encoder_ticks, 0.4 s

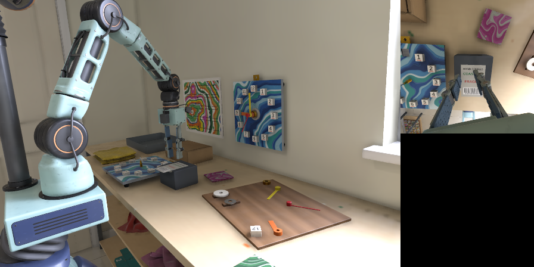R joints -12 22 11 109 -5 50 7, 453 165 125, 0 1 -100, 32 -95 0, 37. Torso joints 307. Base. Camera -68 -820 404, 54 82 -18, 83 -56 -7
1915,2295,2178,3286,1988,2614,2125,37,307,0,0,2048

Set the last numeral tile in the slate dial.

2087,2234,2161,3377,2009,2588,1827,37,307,0,0,2048
